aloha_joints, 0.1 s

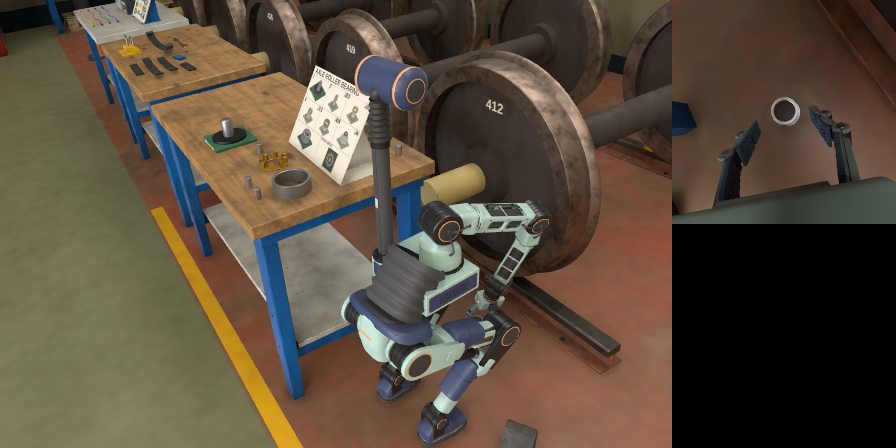R joints 13 99 15 94 -34 -19 126, 388 140 106, 15 40 -90, 94 -34 0, 86. Torso joints 12. Base. Camera -935 -1039 1730, 42 72 -55, 83 -55 -9
[0.233, 1.735, 0.263, 1.645, -0.587, -0.328, 2.207, 0.62, 0.012, 0.000, 0.000, 0.000]

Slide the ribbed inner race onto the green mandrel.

[0.230, 1.747, 0.265, 1.630, -0.589, -0.322, 2.205, 0.62, 0.013, 0.000, 0.000, 0.000]
